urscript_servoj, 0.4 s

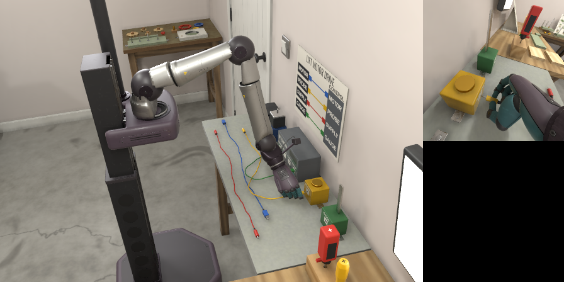R joints 9 73 -14 94 56 -24 32, 549 -268 32, 41 -2 -91, -4 -100 0, 1, tips 18 35 106, 19 56 108, 6 45 62, -10 43 56, -22 42 51. Torso joints 827. Base. Camera 83 -1287 1044, 12 82 -56, 98 -19 -7
servoj([0.1601, 1.2724, -0.2512, 1.6359, 0.9753, -0.4201, 0.5655])
rq_move(254)
set_thumb([0.018, 0.035, 0.106])
set_index([0.019, 0.056, 0.108])
set_middle([0.006, 0.045, 0.062])
set_ring([-0.010, 0.043, 0.056])
set_little([-0.022, 0.042, 0.051])
set_torso([0.827])
set_base([0.000, 0.000, 0.0000])

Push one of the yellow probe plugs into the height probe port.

servoj([0.1443, 1.2787, -0.2659, 1.6150, 1.0160, -0.4009, 0.5379])
rq_move(255)
set_thumb([0.019, 0.044, 0.102])
set_index([0.021, 0.047, 0.102])
set_middle([0.006, 0.045, 0.063])
set_ring([-0.010, 0.043, 0.055])
set_little([-0.021, 0.042, 0.051])
